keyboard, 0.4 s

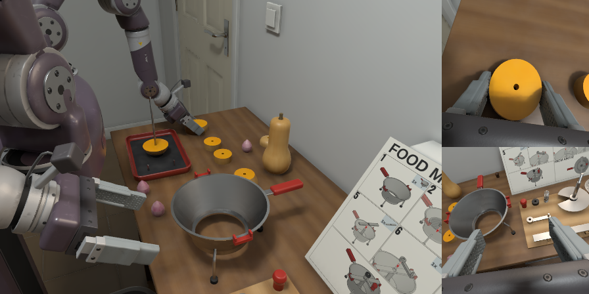R -114 340 342, 78 55 31, 34 5 -94, 94. L -89 554 1042, 62 75 24, 36 0 -93, 70. Base. Camera 574, 0 52 85, 100 0 0

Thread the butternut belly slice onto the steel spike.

L> d1 r12 s2 x2
